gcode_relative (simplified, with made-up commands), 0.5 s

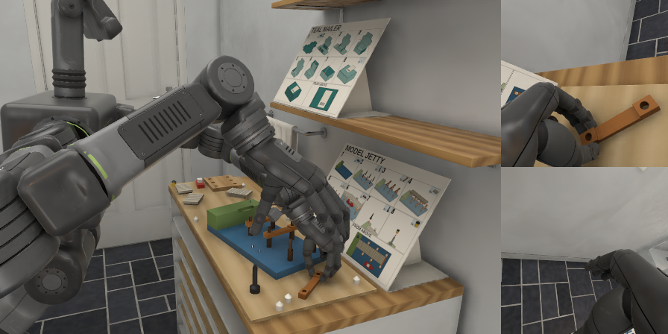R 400 -423 1052, 0 0 -100, 91 -42 0, 96, tips 15 -12 123, 21 106 124, 4 106 125, -13 107 122, -28 104 102. L 567 -100 778, 0 0 -100, -76 65 0, 14, tips 15 -28 125, 24 -57 126, 7 -58 126, -10 -40 66, -21 -40 59. Base. Camera 242 -919 1295, 18 95 -27, 98 -18 0

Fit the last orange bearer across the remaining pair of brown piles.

T2 G91 G1 X12.8 Y65.0 Z73.0 A0.2 B0.0 C-15.7 S0.3
T2 M100 (thumb) 1.1 -7.3 -2.5
T2 M100 (index) -0.8 4.9 -1.3
T2 M100 (middle) 0.4 3.2 -1.2
T2 M100 (ring) 0.1 0.9 -3.5
T2 M100 (little) 0.4 0.0 -4.0
